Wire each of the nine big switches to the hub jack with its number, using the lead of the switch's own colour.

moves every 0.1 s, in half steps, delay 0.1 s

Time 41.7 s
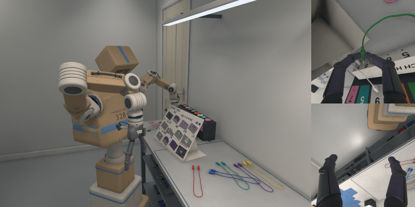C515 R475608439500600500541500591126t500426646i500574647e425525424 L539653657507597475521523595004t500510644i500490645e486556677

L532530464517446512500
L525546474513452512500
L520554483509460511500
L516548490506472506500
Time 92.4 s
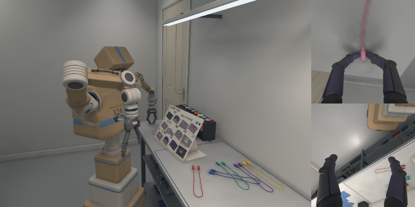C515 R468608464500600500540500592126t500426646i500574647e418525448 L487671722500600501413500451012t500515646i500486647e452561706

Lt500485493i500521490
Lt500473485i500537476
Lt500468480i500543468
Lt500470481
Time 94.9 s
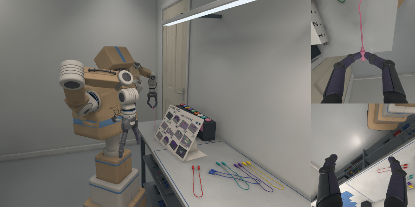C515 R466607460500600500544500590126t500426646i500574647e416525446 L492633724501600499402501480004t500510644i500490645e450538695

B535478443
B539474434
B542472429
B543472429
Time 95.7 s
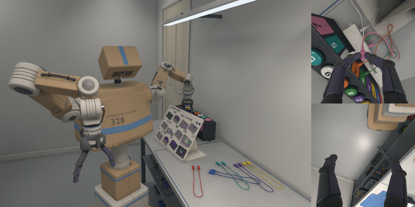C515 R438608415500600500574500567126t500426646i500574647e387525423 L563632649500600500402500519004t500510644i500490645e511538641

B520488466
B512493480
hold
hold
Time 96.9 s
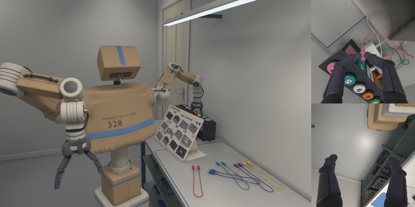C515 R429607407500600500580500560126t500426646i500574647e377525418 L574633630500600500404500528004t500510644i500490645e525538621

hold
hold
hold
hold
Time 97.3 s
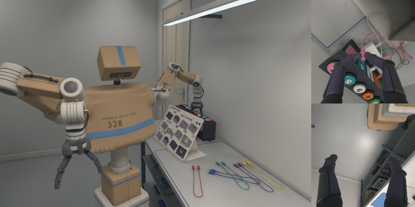C515 R429607407500600500580500560126t500426646i500574647e377525418 L574633630500600500404500528004t500510644i500490645e525538621

hold
hold
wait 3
L494508498500510500500
L491520495502524501500
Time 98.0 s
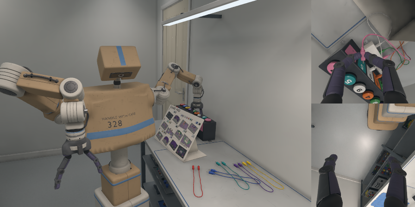C515 R429607407500600500580500560126t500426646i500574647e377525418 L574633630500600500404500528004t500510644i500490645e525538621

L489526494504544499500
L489528494505562497500
L489532494503574499500
L493534496500580500500
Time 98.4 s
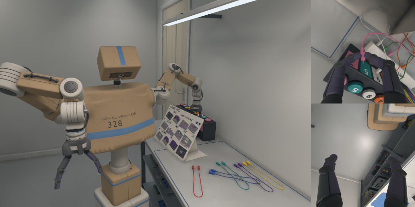C515 R429607407500600500580500560126t500426646i500574647e377525418 L572638629501600502417499556004t500510644i500490645e525538622

L500532500498578499500
L506528502497564501500
L510522503497546501500
L511514504499526502500
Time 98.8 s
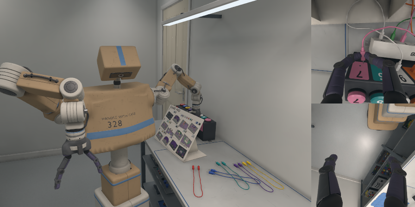C515 R429607407500600500580500560126t500426646i500574647e377525418 L573646628501600500460500592004t500510644i500490645e529540621

L505506504500510500500
hold
hold
L498496499500500500500
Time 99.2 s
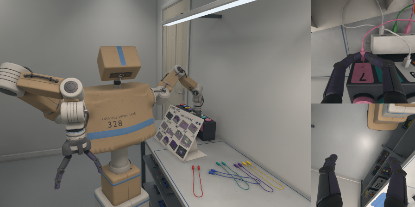C515 R429607407500600500580500560126t500426646i500574647e377525418 L574649629500600500471500596004t500510644i500490645e532542620

hold
hold
L502496501
L506496500
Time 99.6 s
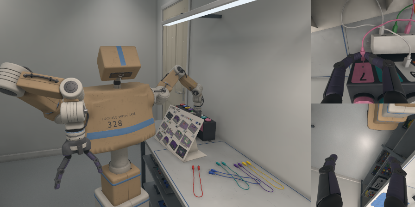C515 R429607407500600500580500560126t500426646i500574647e377525418 L575649629500600500471500596004t500510644i500490645e532542620

L510498501
L510498501
L508498502
L507496504
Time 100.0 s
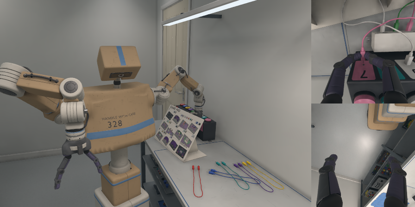C515 R429607407500600500580500560126t500426646i500574647e377525418 L577649629500600500471500596004t500510644i500490645e534542619

L507496504
L508496502
L510496503
L511498504
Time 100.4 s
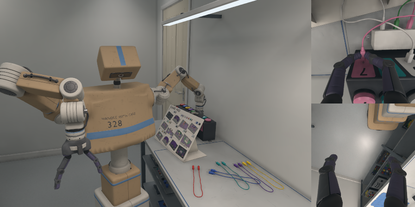C515 R429607407500600500580500560126t500426646i500574647e377525418 L579649629500600500471500596004t500510644i500490645e536543619

L515498505t500472483i500543467
L515498505
L517498505
L519498506
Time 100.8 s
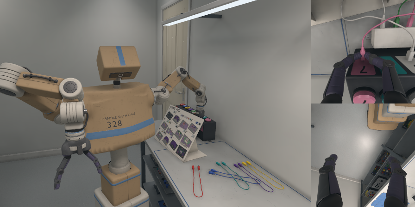C515 R429608407500600500580500560126t500426646i500574647e377525418 L580648630499600500471500596004t500510644i500490645e537544618

L523498507
L527500508t500470481i500542468
L527500508
L523498507
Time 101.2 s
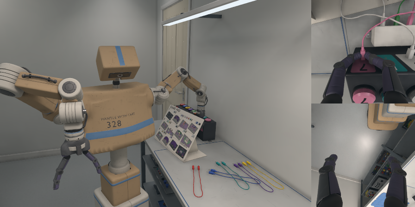C515 R428608406500600500580500560126t500426646i500574647e377525418 L581648630498600500471500596004t500510644i500490645e539545617

hold
hold
L519500506t500483491i500527485
L516498503t500498499i500503499
L508486501t500502500i500498500
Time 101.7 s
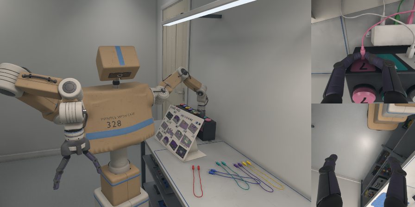C515 R428608406500600500580500560126t500426646i500574647e377524418 L582648630498600500471500596004t500510644i500489645e540545617

L497474497501498498500t500503500i500497500
L495460494500496500500
L495454494499492502500
L496452492499488502500
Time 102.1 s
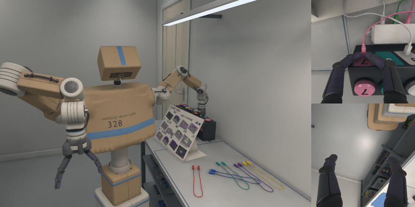C515 R429607407500600500580500560126t500426646i500574647e377525418 L583642630499600500469500595010t500514645i500487646e537540617

L497452489499484502500i500499500
L497454478499478504500i500498500
L493458462496470505500t500502501
L488476439496460507500i500498501
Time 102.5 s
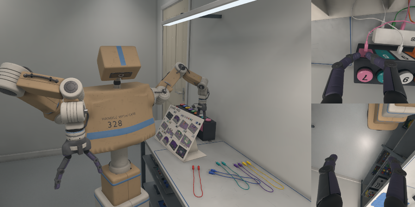C515 R429607407500600500580500560126t500426646i500574647e377525418 L582634627498600500458499591012t500514645i500486646e536536616

L484500424495452509500t500503501i500498501
L487520422493446508500
L490530426492444506500
L494530427492442506500
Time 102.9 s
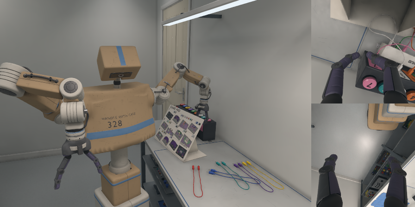C515 R429608407500600500580500560126t500426646i500574647e377525418 L580633612493600495429499571016t500517646i500484646e535538617

L500526433492446504500
L508522435495446503500
L513520433495446503500
L520520431496444501500
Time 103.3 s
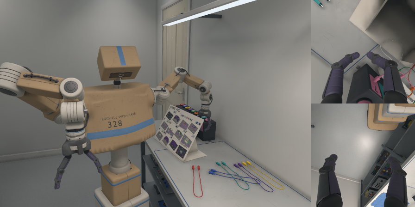C515 R429607407500600500580500560126t500426646i500574647e377525418 L581640596494599487407499536017t500517646i500484646e538545619

L527520429498444499500
L533518429501446498500
L539516429503446499500
L549516419506448500500
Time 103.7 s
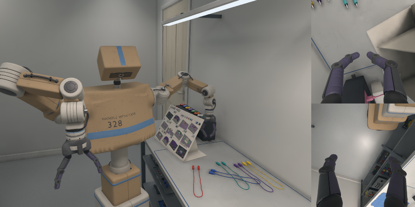C515 R429607407500600500580500560126t500426646i500574647e377525418 L587645580500599485400499495017t500517646i500483646e545553616

L552516416510454501500
L536512438508470501500
L520506464504488499500
L512502476504496499500
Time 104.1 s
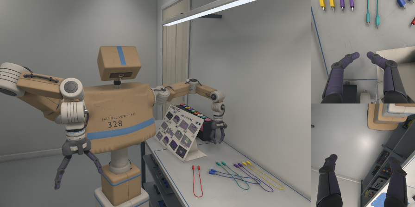C515 R429608406500600500580500560126t500426646i500574647e377525418 L598649564502600491407499463017t500517646i500483646e559563605

L511502478504496501500
L514502477
L514502477504498501500
L510504476504496501500
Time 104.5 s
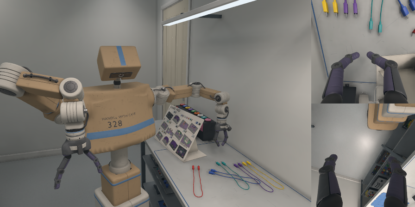C515 R429607407500600500580500560126t500426646i500574647e377525418 L601650559502600493408499460017t500517646i500483646e563568599

L511504472504496501500e522516463
L528508450506498502500e536514425
L548516421510500503500e547500377
L557514413510500501500e538492359
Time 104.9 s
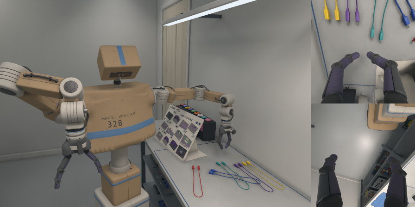C515 R429607407500600500580500560126t500426646i500574647e377524418 L606653551500600496409498458017t500517646i500483646e569572588

L549510425507500498500e524492371
L533508448e507498404
L518504468
L507502485
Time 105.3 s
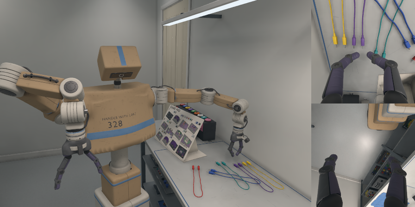C515 R429607406500600500580500560126t500426646i500574647e377524418 L617656535499600502409499458017t500517646i500483646e575570562

L499498496
hold
hold
L496510499
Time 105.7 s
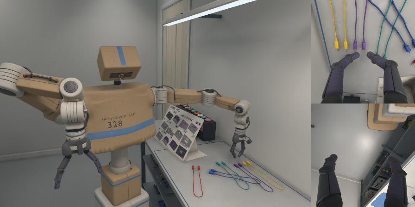C515 R429607407500600500580500560126t500426646i500574647e377525419 L618656533499600502409500458017t500517646i500483646e575571558

L496524499500502500500
L495534496498504499500
L495540496
L494540498499502497500
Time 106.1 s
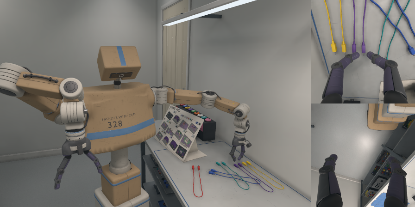C515 R429607407500600500580500560126t500426646i500574647e377525419 L618664532499600501408500460017t500517646i500483646e575575556

L496536499499502497500
L498526499
L497516501
L496508501
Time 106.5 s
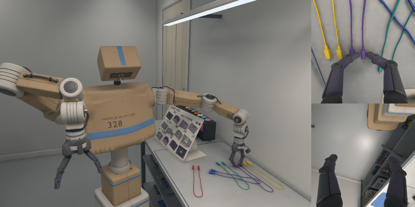C515 R429607407500600500580500560126t500426646i500574647e377525419 L618671532500600501408500460017t500517646i500484646e574579555

L496504501
hold
hold
Lt500496501i500504501
hold
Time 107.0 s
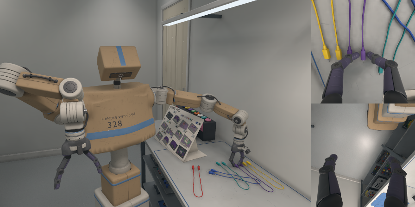C515 R429608407500600500580500560126t500426646i500574647e377525418 L618671532500600500408500460017t500517646i500483646e574579554

Lt500496500i500505500
L497504501
Lt500484493i500522489
Lt500473485i500537476
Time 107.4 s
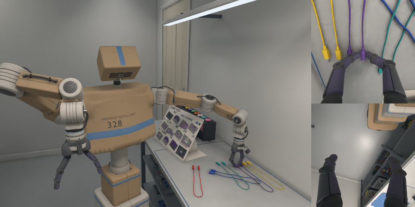C515 R429608407500600500580500560126t500426646i500574647e377525418 L618671532500600500408500460010t500514646i500487647e574579554

Lt500468479i500543467
Lt500469480i500542468
Lt500469480i500543467
Lt500468479i500545464
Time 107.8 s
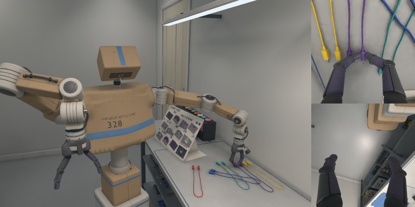C515 R429608407500600500580500560126t500426646i500574647e377525418 L618672532500600500408500461004t500510644i500490645e574580554

Lt500468478
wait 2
L495482503t500468479
L491462510
L480448531
L467444559
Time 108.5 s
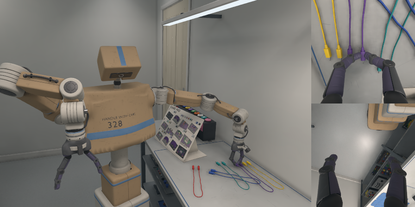C515 R429608407500600500580500560126t500426646i500574647e377525419 L617668533500600500408500461004t500510644i500490645e575577558

L456448585
L449456601499502502500
L447462609499510502500
L447466607499522502500
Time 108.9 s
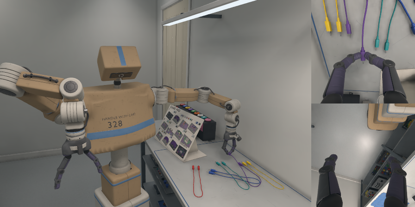C515 R429607407500600500580500560126t500426646i500574647e377525419 L609658550501600500408501461004t500510644i500490645e571571583

L448468603501538503500
L451468602501550503500
L451468602499558502500e438478577
Re503496499 L452470598500562500500e438460564
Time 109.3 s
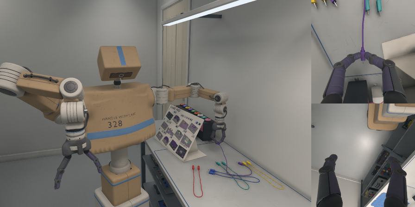C515 R429607407500600500580500560126t500426646i500574647e377525418 L598651573500600500401500487004t500510644i500490645e559569605

L455470597502568501500e436444555
L456470593502570501500e439434539
L458470587500568500500e441428527
L459470583499564502500e446434519
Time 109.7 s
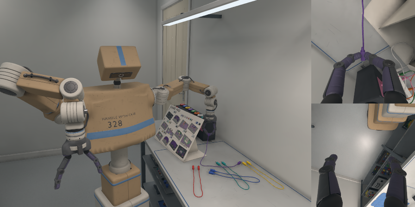C515 R429608407500600500580500560126t500426646i500574647e377525418 L588645594501600500407500536004t500510644i500490645e544557618

L461472582501560503500
L463476576502554501500
L466478569500548500500
L466478569500544500500
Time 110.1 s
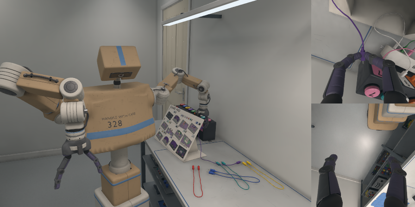C515 R429607407500600500580500560126t500426646i500574647e377524418 L580639612500600501432499573004t500510644i500490645e533545622

L468478568500538500500
L467478565500534500500
L466478567502530501500
L468478568502526501500
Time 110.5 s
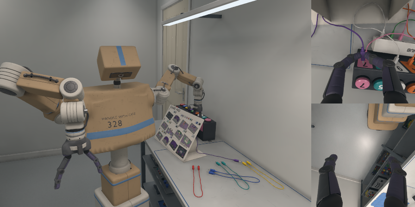C515 R429607407500600500580500560126t500426646i500574647e377524418 L573635626500600500457500590004t500510644i500490645e524540623

L475482551500518500500
L483488534500510500500
L491492516
L494496505
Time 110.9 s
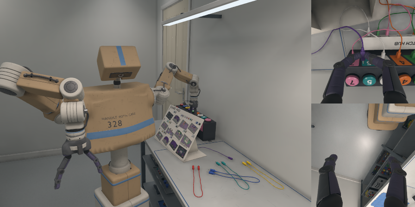C515 R429607407500600500580500560126t500426646i500574647e377524418 L568632638500600500470500595004t500510644i500490645e521537623

hold
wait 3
L498496499i500546463
hold
hold
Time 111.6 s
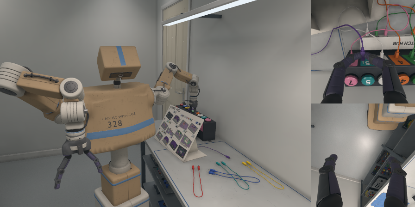C515 R429607407500600500580500560126t500426646i500574647e377524418 L568632638500600501470499595004t500510644i500490645e520537622

B499500500
B493503500
B480508500
L496500505 B467513499
L495502509498502499500 B456517499
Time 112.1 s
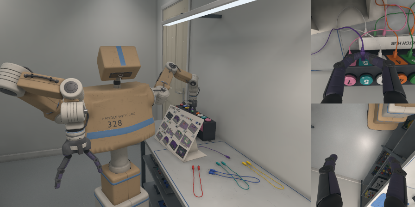C515 R428608410500600501580500560126t500426646i500574647e376524423 L567631641500600501470499595004t500510644i500490645e519537627

B449519500
L499498502 B447520500
B448520499
B455517499
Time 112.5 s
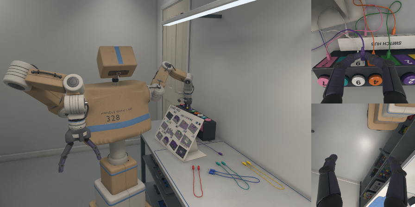C515 R421607433500600500580500560126t500426646i500574647e369524445 L560632664500600500471500596004t500510644i500490645e513537648

B464514500
B477509500
hold
hold
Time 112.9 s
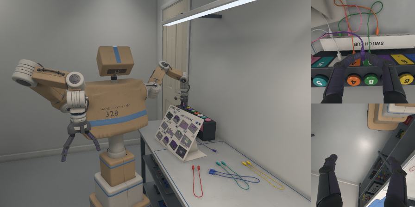C515 R416607450500600500580500560126t500426646i500574647e365524461 L556632681500600500471500596004t500510644i500490645e509537664

hold
hold
hold
hold
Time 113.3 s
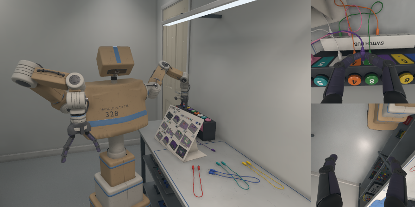C515 R417608449500600500580500560126t500426646i500574647e365524461 L556632680500600501472499596004t500510644i500490645e509537665

hold
hold
L493500510
L487506527503500499500
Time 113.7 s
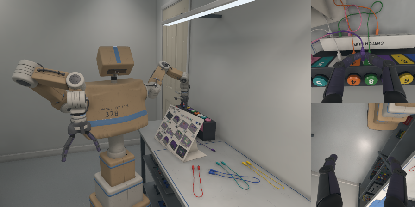C515 R417607449500600500580500560126t500426646i500574647e365524461 L556632680500600500472500596004t500510644i500490645e509537665

L482514545508500501500
L477520560513500500500
L476530568
L479538567498500499500
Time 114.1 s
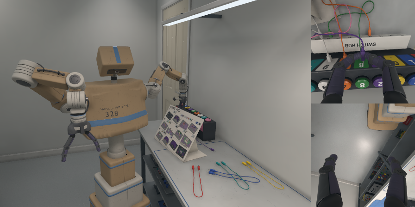C515 R417607449500600500580500560126t500426646i500574647e365524461 L553635689500600506471495596004t500510644i500490645e508539666

L488546551492500499500
L499546531492500499500
L508534515494500500500
L511520506
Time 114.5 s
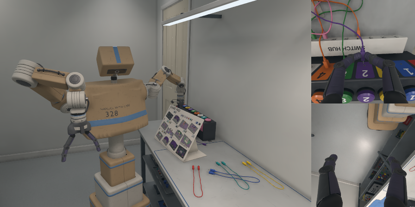C515 R417607449500600500580500560126t500426646i500574647e365524461 L551645700500600501472499596004t500510644i500490645e512548668

L506508502
hold
hold
hold
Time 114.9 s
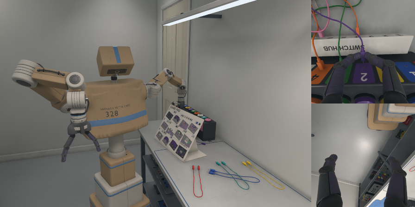C515 R417607449500600500580500560126t500426646i500574647e365524461 L553649701500600500471500596004t500510644i500490645e515551668

hold
L502496501
L508496502
L509498505
L509498505
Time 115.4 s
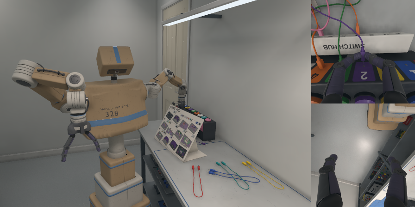C515 R417607449500600500580500560126t500426646i500574647e365524461 L554648702500600500471500596004t500510644i500490645e516551668

L508496502
L508496502
L507496504
L507496504
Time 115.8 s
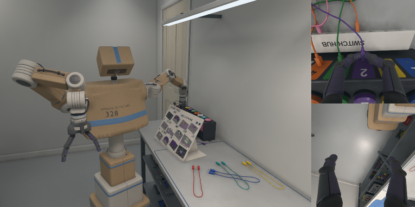C515 R417607449500600500580500560126t500426646i500574647e365524461 L556648702500600500471500596004t500510644i500490645e519553667

L510496503
L510496503
L511498504
L511498504
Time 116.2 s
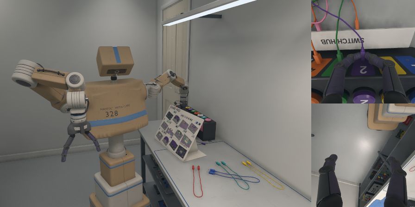C515 R417607449500600500580500560126t500426646i500574647e365524461 L558648703499600500471500596004t500510644i500490645e521554666

L513498504
L517498505
L521498507
L519498506
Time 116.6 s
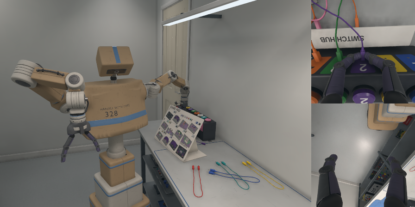C515 R416608449500600500580500560126t500426646i500574647e365524461 L559648703499600500471500596004t500510644i500490645e524555665

L521498507
L521498507
hold
Li500545464
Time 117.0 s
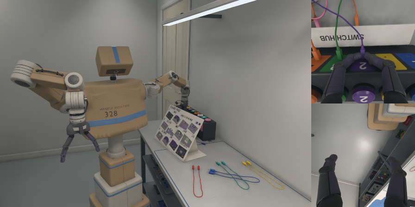C515 R416608449500600500580500560126t500426646i500574647e365524461 L561647704499600500471500596000t500505642i500492645e525556664

Lt500475483i500541467
Lt500476484i500541469
Lt500482489i500533478
L510504503t500497499i500513494
L504492495t500510503i500495501
